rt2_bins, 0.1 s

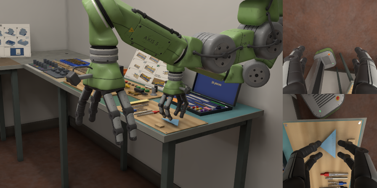R 386 -129 38, 0 0 -100, 49 87 0, 42, tips 18 -30 147, 18 29 146, -18 29 146, -18 -30 147. L 320 531 217, 0 0 -100, 92 -38 0, 126, tips 18 74 147, 18 -74 147, -18 -74 147, -18 74 147. Base. Camera -54 1159 495, 40 -88 -26, -91 -42 3

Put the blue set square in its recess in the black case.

0 128 128 126 128 128 128 169 128 128 128 128 128 128 128 128 128 128 128 128 128 128 128 128 128 128 0 128 128 128 128 128 128 128 128 128 128 128 128 128 128 128
